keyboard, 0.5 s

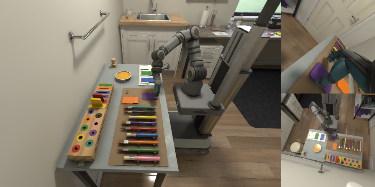R 103 527 621, -8 100 0, -2 0 -100, 66, tips 13 0 105, 20 79 105, 5 79 105. Base. Camera 577, 1 66 75, 100 -1 0

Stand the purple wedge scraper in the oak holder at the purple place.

> a1 f27 s1
